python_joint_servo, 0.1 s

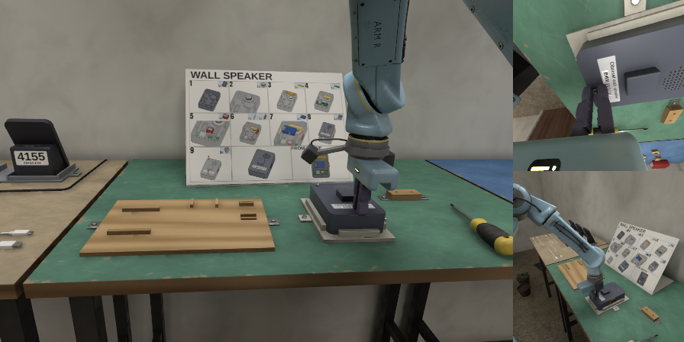R joints -18 38 -41 113 24 49 48, 514 -98 860, 0 -1 -100, 96 -28 0, 8. Torso joints 459. Base. Camera 79 264 1091, 89 -34 -31, -35 -94 3
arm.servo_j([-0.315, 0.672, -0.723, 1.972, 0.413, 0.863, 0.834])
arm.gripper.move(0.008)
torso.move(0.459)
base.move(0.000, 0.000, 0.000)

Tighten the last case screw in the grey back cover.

arm.servo_j([-0.415, 0.739, -0.889, 1.976, 0.534, 0.952, 1.177])
arm.gripper.move(0.005)
